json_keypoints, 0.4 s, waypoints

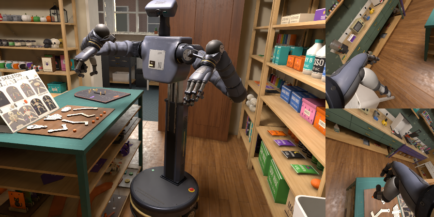R 609 14 1178, 0 1 -100, 100 0 0, 16, tips 17 25 106, 17 69 108, 6 44 74, -10 40 66, -21 39 60. L 409 460 1126, 0 0 -100, -100 0 0, 96, tips 15 12 123, 21 -106 124, 4 -106 125, -13 -107 122, -28 -104 102. Base. Camera 1185 927 1382, -74 -60 -32, -64 77 3
{"right": {"points": [609.1, 12.9, 1298.3, 590.5, 13.8, 1178.4, 626.9, 13.8, 1178.2], "thumb": [16.7, 24.9, 106.2], "index": [17.0, 69.1, 107.7], "middle": [6.1, 43.6, 74.4], "ring": [-10.0, 39.9, 66.4], "little": [-21.3, 39.1, 59.8]}, "left": {"points": [408.8, 459.7, 1245.6, 350.7, 459.7, 1125.6, 466.7, 459.7, 1125.6], "thumb": [15.0, 12.0, 123.1], "index": [21.1, -105.7, 124.2], "middle": [4.0, -106.2, 125.3], "ring": [-12.6, -106.9, 121.5], "little": [-28.2, -104.4, 102.2]}, "base": [0.0, 0.0, 0.000]}

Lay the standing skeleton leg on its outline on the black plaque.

{"right": {"points": [612.7, -4.4, 1237.1, 569.6, 44.8, 1134.8, 604.8, 43.1, 1125.6], "thumb": [16.7, 24.8, 106.2], "index": [16.5, 69.4, 108.3], "middle": [6.0, 43.6, 74.6], "ring": [-10.1, 40.0, 66.6], "little": [-20.4, 39.1, 59.8]}, "left": {"points": [408.8, 459.9, 1245.6, 350.8, 459.8, 1125.6, 466.8, 459.8, 1125.6]}}
